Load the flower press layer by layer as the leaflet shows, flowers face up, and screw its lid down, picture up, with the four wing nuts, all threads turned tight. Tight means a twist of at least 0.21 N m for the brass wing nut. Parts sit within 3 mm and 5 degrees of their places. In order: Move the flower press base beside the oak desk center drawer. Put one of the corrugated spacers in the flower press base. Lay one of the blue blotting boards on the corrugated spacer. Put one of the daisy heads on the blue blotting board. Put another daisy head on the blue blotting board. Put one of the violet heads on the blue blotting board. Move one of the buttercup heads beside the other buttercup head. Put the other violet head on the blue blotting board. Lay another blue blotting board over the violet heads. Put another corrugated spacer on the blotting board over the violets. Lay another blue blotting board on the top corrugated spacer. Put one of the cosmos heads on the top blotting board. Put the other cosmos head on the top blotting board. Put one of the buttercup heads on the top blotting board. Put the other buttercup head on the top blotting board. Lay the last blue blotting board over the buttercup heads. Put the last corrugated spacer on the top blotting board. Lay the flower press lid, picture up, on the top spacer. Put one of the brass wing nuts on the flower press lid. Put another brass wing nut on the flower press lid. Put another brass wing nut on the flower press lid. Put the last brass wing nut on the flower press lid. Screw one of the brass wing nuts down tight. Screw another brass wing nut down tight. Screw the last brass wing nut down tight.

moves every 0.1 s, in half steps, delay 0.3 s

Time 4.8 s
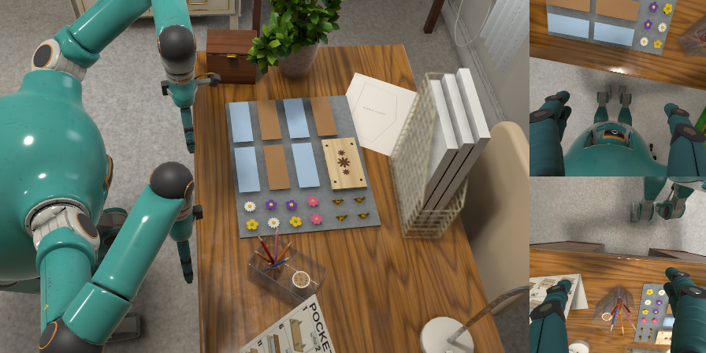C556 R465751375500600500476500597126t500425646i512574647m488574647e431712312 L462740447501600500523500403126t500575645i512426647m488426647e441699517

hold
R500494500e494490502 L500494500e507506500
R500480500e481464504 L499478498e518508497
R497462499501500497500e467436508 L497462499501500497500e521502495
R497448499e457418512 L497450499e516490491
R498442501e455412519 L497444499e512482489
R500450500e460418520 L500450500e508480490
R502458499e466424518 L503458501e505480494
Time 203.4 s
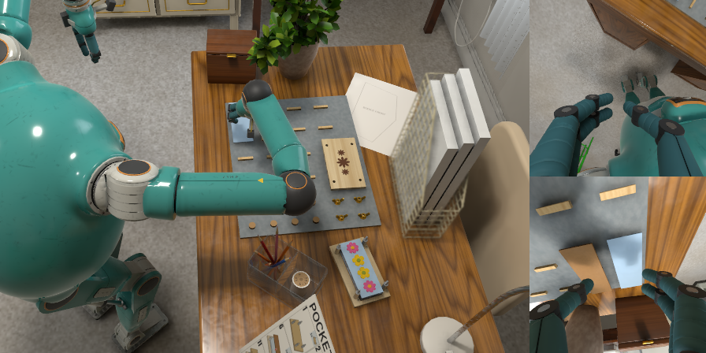C556 R498794495494590543400493500067t500457646i512541646m488541646e522735397 L402735493500600500551500414013t500516646i512486647m488486647e358694550

R495516506503500501500
hold
R500500500
hold
hold
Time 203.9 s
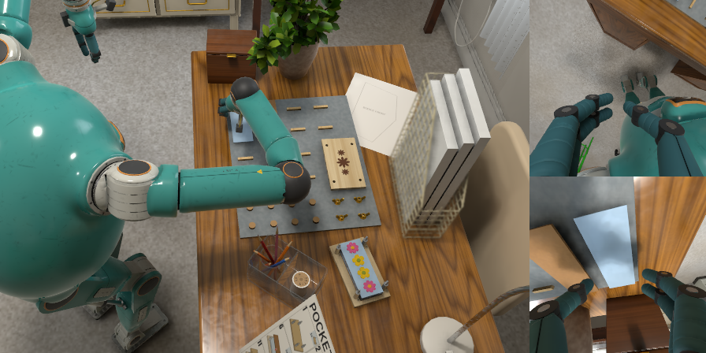C556 R491800505495588547400493502067t500457646i512541646m488541646e520742407 L402735493500600500551500414013t500516646i512486647m488486647e358694550

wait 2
R500514500
R498528501
R497534499
R497532499
R500524500
R500516500
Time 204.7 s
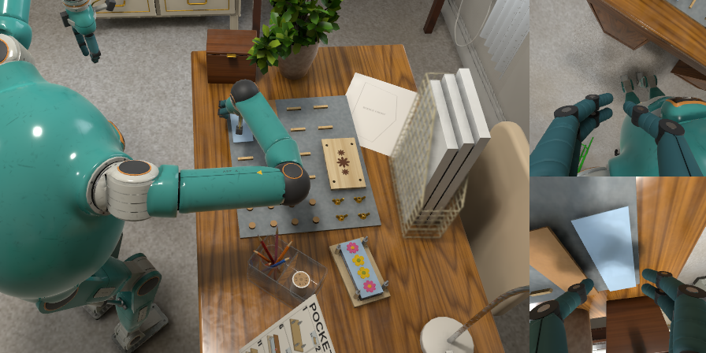C556 R491802505495588547400493502067t500457646i512541646m488541646e520744408 L402735493500600500551500414013t500516646i512486647m488486647e358694550

hold
hold
hold
hold
hold
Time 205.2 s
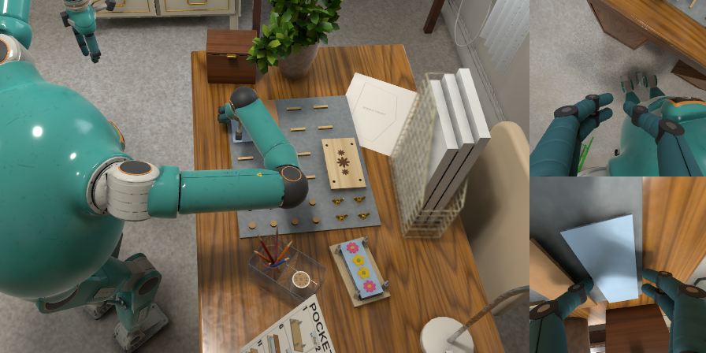C556 R491808505495588547400493502067t500457646i512541646m488541646e519747408 L402735493500600500551500414013t500516646i512486647m488486647e358694550

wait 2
Rt500508500i500491500m500492500
Rt500502500i500498500m500498500
Rt500506499i500496500m500496500
Rt500508499i500495500m500495500
hold
Rt500507499i500494499m500494499
Rt500506499i500493499m500495499
Rt500506499i500492499
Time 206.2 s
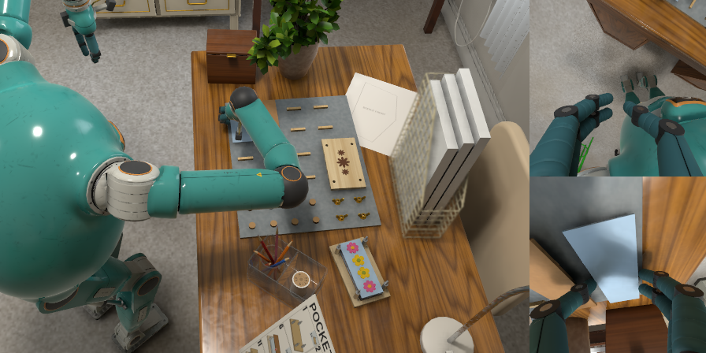C556 R491808505495588547400493502055t500463645i512536646m488536647e519747408 L402735493500600500551500414013t500516646i512486647m488486647e358694550

hold
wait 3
R502490499
R502480499
R500472500e502480503
R502464499500496500500e504472499
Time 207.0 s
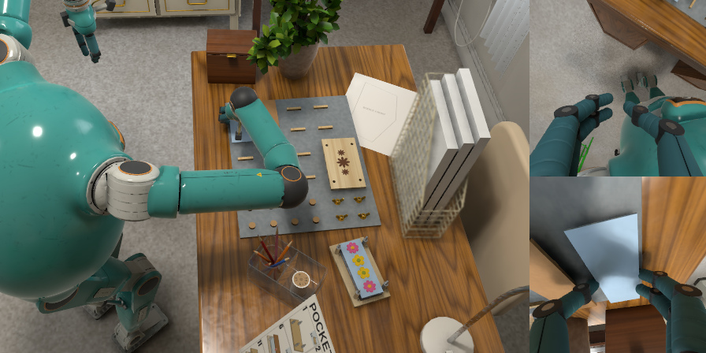C556 R490808505494588547400493502052t500465645i512536646m488533646e519747408 L402735493500600500551500414013t500516646i512486647m488486647e358694550

R511448485500482500500
R523436467500466500500
R542448442500452500500
R556468420500442500500
R562488411498436501500
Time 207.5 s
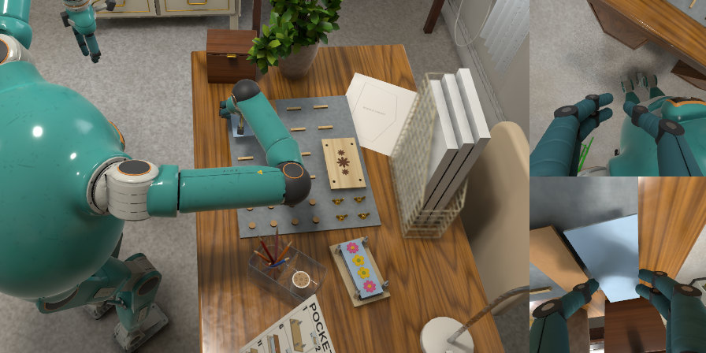C556 R492800504492588546400493496051t500465645i512535646m488532646e521741406 L402735493500600500551500414013t500516646i512486647m488486647e358694550

R563496412500432500500
R560500415500428500500
R562500414500422500500
R562500414500420500500
R559502413499420498500
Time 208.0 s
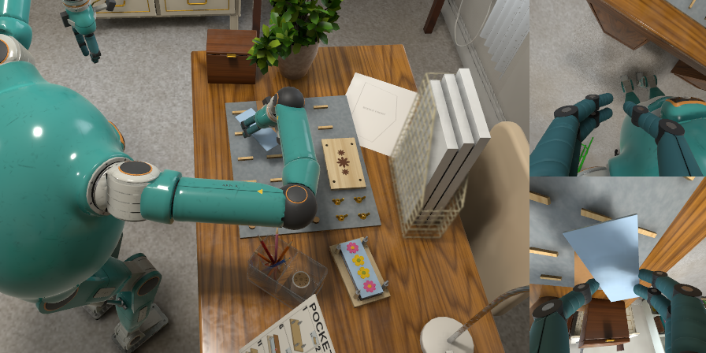C556 R506792483470588536416493446050t500465645i512535646m488529646e521734387 L402735493500600500551500414013t500516646i512486647m488486647e358694550

R557502417499418498500
R556500420497418499500
R555500421497418499500
R555502418499418498500
R554502419499420498500
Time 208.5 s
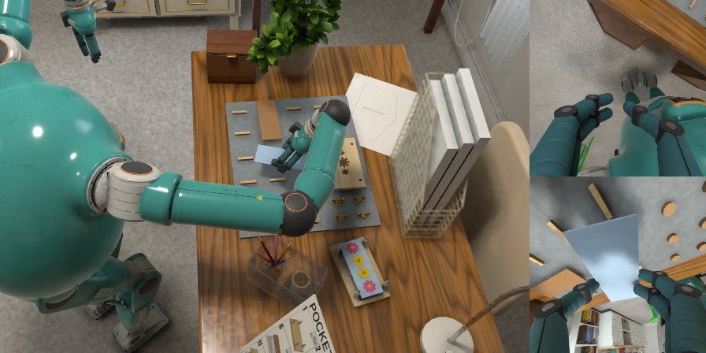C556 R520792462454588511466494406050t500465645i512535646m488529646e521735385 L402735493500600500551500414013t500516646i512486647m488486647e358694550

R555502418499418498500e500474500
R555500418498418497500e499466491
R557498414498418497500e498472480
R558500411499420498500e495480465
R559502406500420500500
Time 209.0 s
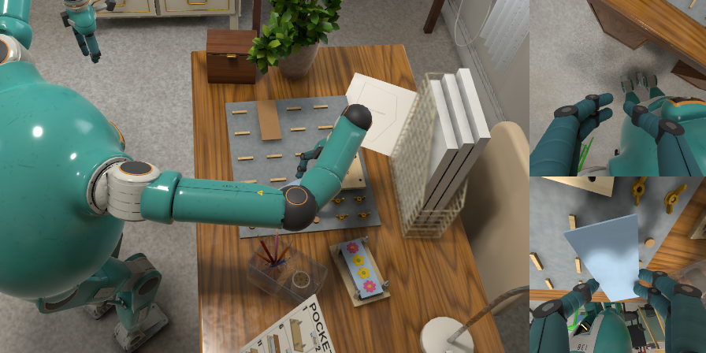C556 R537792437461588474546495411050t500465645i512535646m488529646e521733388 L402735493500600500551500414013t500516646i512486647m488486647e358694550

R563500401500420500500
R565500397497422499500
R564498400499428498500
R558498409500440500500
R545498428500456500500
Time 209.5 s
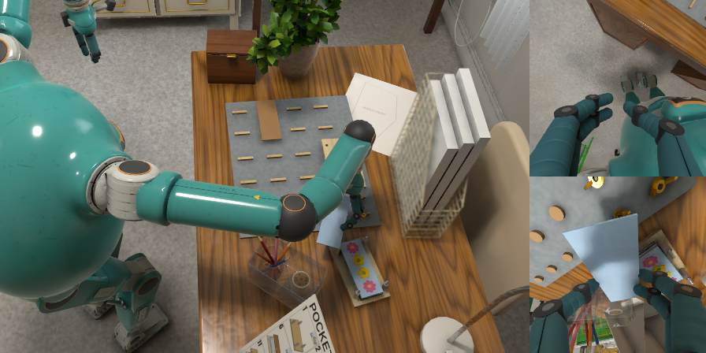C556 R552792415486589456591494459050t500465645i512535646m488529646e519727377 L403735493500600500551500414013t500516646i512486647m488486647e358694550

R532500451500472500500
R518500473500484500500
R508500490
hold
R500500500
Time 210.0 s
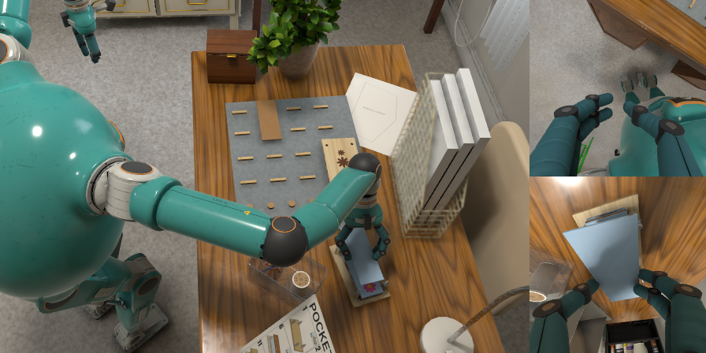C556 R568792391512589455599494514050t500465645i512535646m488529646e514721362 L402735493500600500551500414013t500516646i512486647m488486647e358694550

hold
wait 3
R502510499497500499500
R501524497496500498500
R501538497495500496500
R501544497496500498500
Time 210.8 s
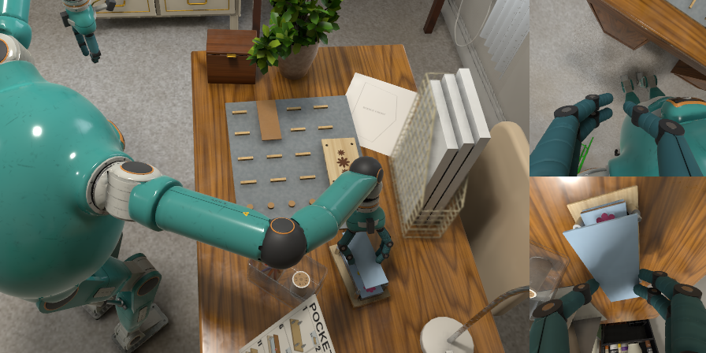C556 R569792389513588455598493516050t500465645i512535646m488529646e513720361 L402735493500600500551500414013t500516646i512486647m488486647e358694550

R500538500497500499500
R500528500
R500518500
R500512500
hold
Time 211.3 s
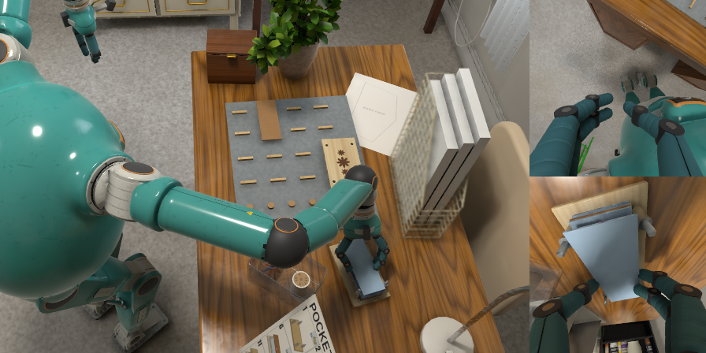C556 R569801389515587452598493516050t500465645i512535646m488529646e515724363 L402735493500600500551500414013t500516646i512486647m488486647e358694550

hold
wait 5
Rt500503500i500496500
Rt500499500i500499500
Rt500498500i500501500m500502500
Rt500497500i500503500m500503500
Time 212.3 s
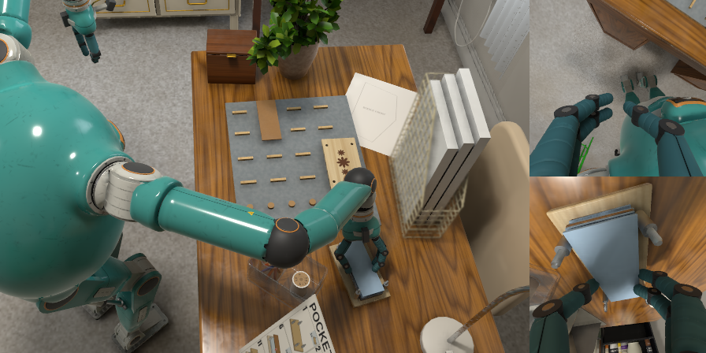C556 R569804389515587452598492517050t500465645i512535646m488529646e515725364 L402735493500600500551500414013t500516646i512486647m488486647e358694550

Rt500497500i500504500m500505500
Rt500494500i500506500m500510500
Ri500503500m500509501
hold
hold
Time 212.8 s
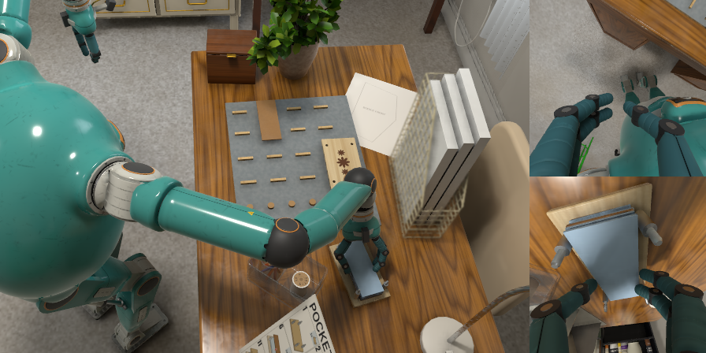C556 R569804389515587452598492517056t500462645i512538647m488532646e515725364 L402735493500600500551500414013t500516646i512486647m488486647e358694550

hold
Rm500501500
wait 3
R500492500
R500478500
R496462512500506500500
R486452532500520500500
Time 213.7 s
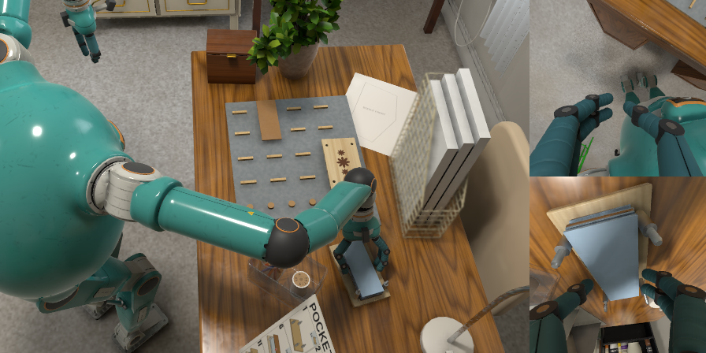C556 R569804389515587452598492517066t500457645i512541647m488541647e515725364 L402735493500600500551500414013t500516646i512486647m488486647e358694550

R473460563500538500500
R460478593500558500500
R452494611500572500500
R453500608498578501500e522532595
R454502602499580503500e514512590
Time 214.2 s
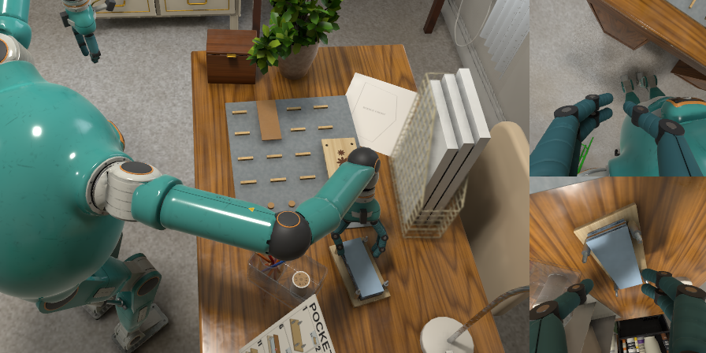C556 R566794395508587451600492502066t500457645i512541647m488541647e516725367 L402735493500600500551500414013t500516646i512486647m488486647e358694550

R457500596500580500500e509494584
R459498592500580500500e502494567
R461500588500580500500
R463504584500580500500
R464500581500580500500
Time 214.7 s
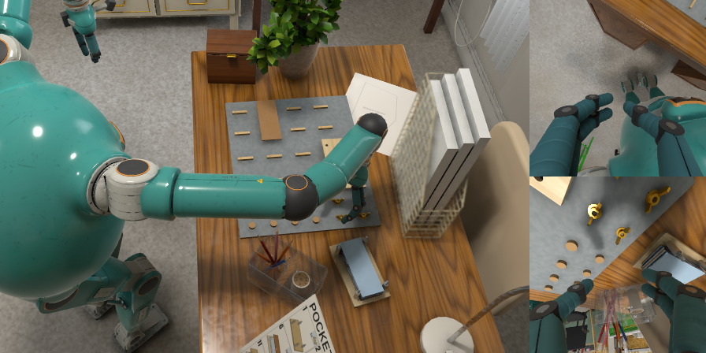C556 R552793426470586459572492431067t500457645i512541647m488541647e522730391 L402735493500600501551500414013t500516646i512486647m488486647e358694550

R461500581500580500500
R461500581500580500500
R461502581500582500500
R459500582503582501500
R459500582503580501500
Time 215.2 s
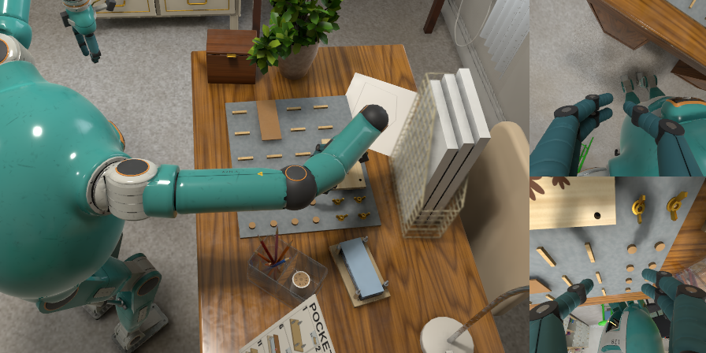C556 R540793449450586490506492401067t500457645i512541647m488541647e522732399 L402735493500600500551500414013t500516646i512486647m488486647e358694550

R459500584502580499500
R456500588502580499500
R453500593503582501500
R453500593503578501500
R453500591502570499500
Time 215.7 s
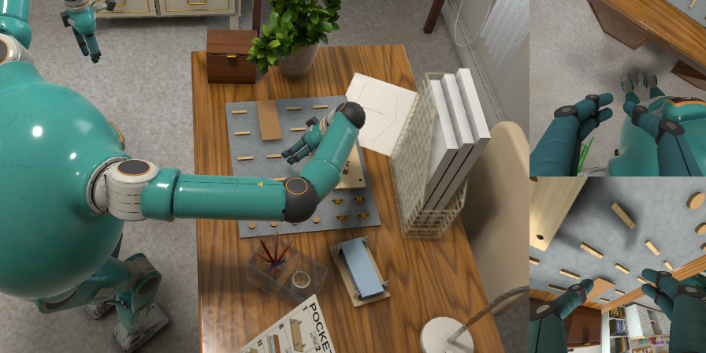C556 R529793473457586527437492423067t500457645i512541647m488541647e522732391 L402735493500600500551500414013t500516646i512486647m488486647e358694550

R455504587502564499500e501480540
R457514586501558502500
R460522579501550502500
R471526554502536499500
R485526527502522499500
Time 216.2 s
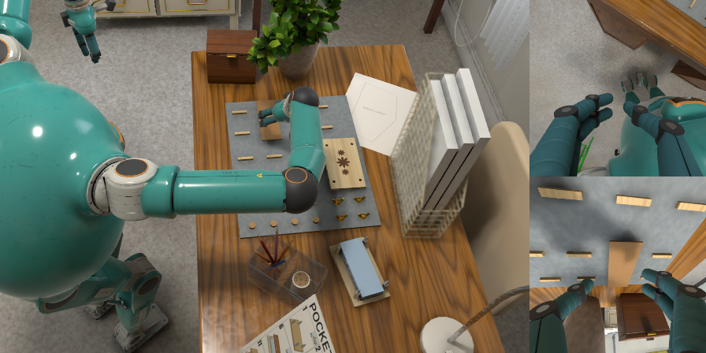C556 R517794497483586548403493478067t500457645i512541647m488541647e522728395 L402735493500600500551500414013t500516646i512486647m488486647e358694550

R495516511
R499506503500504500500
hold
R499500498
hold
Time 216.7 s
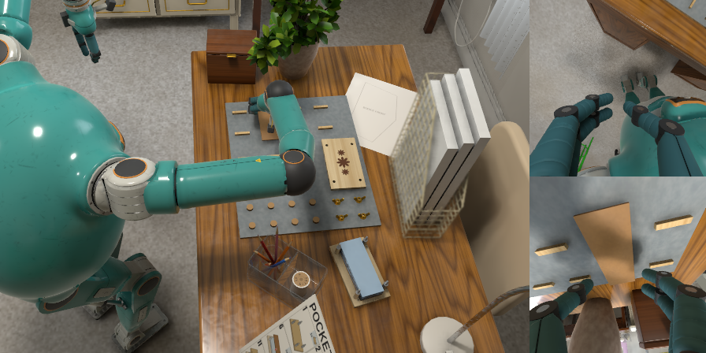C556 R512800508494586551400493501067t500457645i512541647m488541647e521729406 L402735493500600500551500414013t500516646i512486647m488486647e358694550

hold
hold
R500514500
R499528498
R499536498498500501500
R500534500
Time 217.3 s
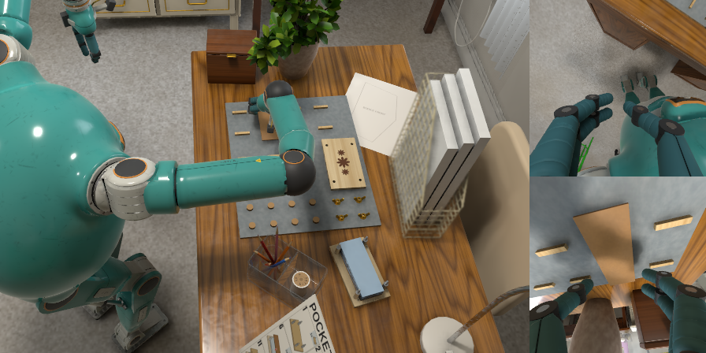C556 R512800508494586551400493501067t500457645i512541647m488541647e521729405 L402735493500600500551500414013t500516646i512486647m488486647e358694550

R500528500
R500516500
hold
hold
hold
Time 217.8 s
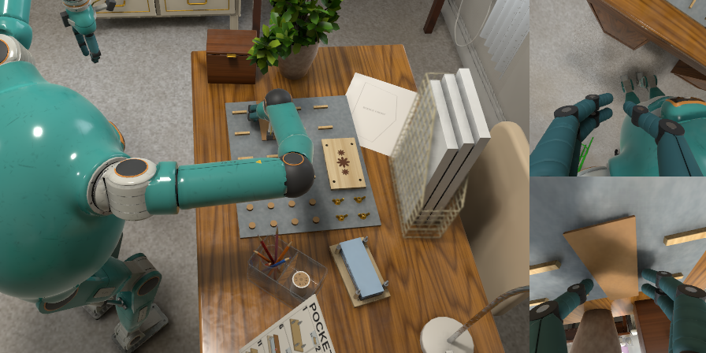C556 R512808507494586551400492501067t500457645i512541647m488541647e521733407 L402735493500600500551500414013t500516646i512486647m488486647e358694550

R500502500
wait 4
Rt500504500i500496500m500496500
Rt500507500i500494500m500494500
Rt500504500i500497500m500497500
Rt500507499i500493499m500495499
Rt500506499i500492499m500495499
Rt500506500m500495500
Rt500505500i500492500m500496500
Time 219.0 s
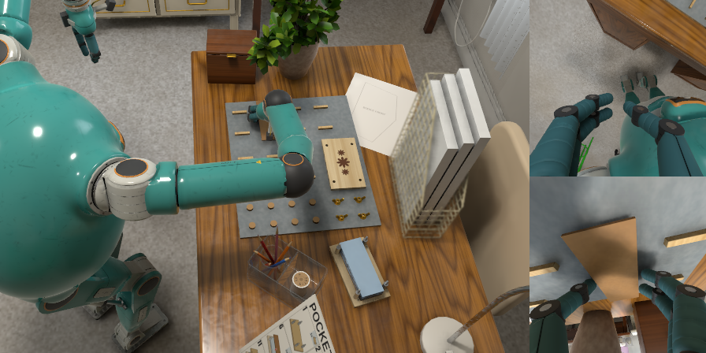C556 R511809507494586551400492501060t500462645i512540647m488537647e521734407 L402735493500600500551500414013t500516646i512486647m488486647e358694550

Rt500505500i500492500m500495500
hold
R500500500t500505499i500492499
Rt500506499
Ri500492499m500495499
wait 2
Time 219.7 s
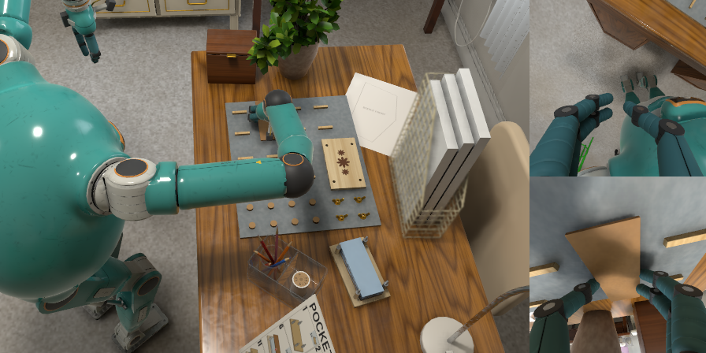C556 R511808507494586551400492502051t500466645i512537647m488533646e521734407 L402735493500600500551500414013t500516646i512486647m488486647e358694550

R501492502
R501482502
R500470500
R501462497
R511446485
R527438465501498502500
R551450433500496500500
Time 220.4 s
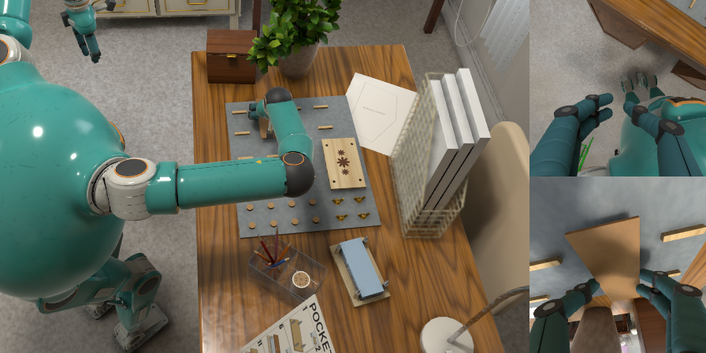C556 R512805507494586551400492502051t500466645i512536647m488533646e521732406 L402735493500600500551500414013t500516646i512486647m488486647e358694550

R568468409500494500500
R577488396
R576498392500496500500
R572500390500494500500e484480421
R570500386498494501500e481480423
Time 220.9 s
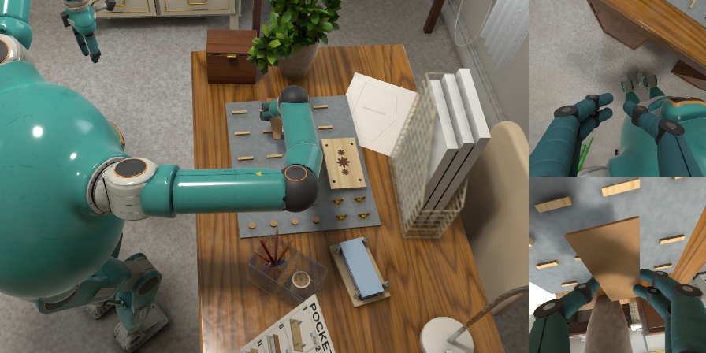C556 R522792494493586551400492499049t500466645i512536647m488529646e521726391 L402735493500600500551500414013t500516646i512486647m488486647e358694550

R567500386500494500500
R563502384499492498500
R560498383499492498500
R555500382500494500500
R554500380500494500500
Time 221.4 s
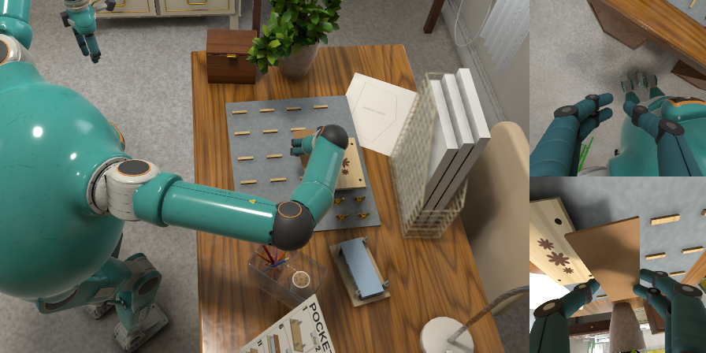C556 R541792464490586551400492495049t500466645i512536647m488529646e517722369 L402735493500600500551500414013t500516646i512486647m488486647e358695550

R551500377500494500500
R548500377499494498500
R546500376499494498500
R541500377498494501500
R538500379498494501500
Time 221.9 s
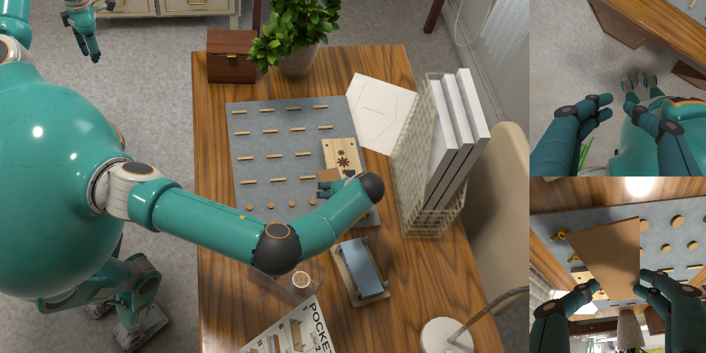C556 R555792436488586550401492489049t500466645i512536647m488529646e510718356 L402735493500600500551500414013t500516646i512486647m488486647e358695550

R533500390
R527500406499496498500
R519502433
R512502460
R506500481
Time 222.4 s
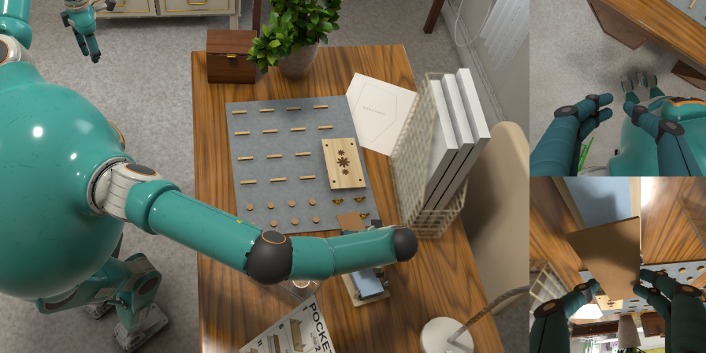C556 R567792400485586550402492484049t500466645i512536647m488529646e508717352 L402735493500600500551500414013t500516646i512486647m488486647e358695550

hold
R500500500
hold
R500500500
hold
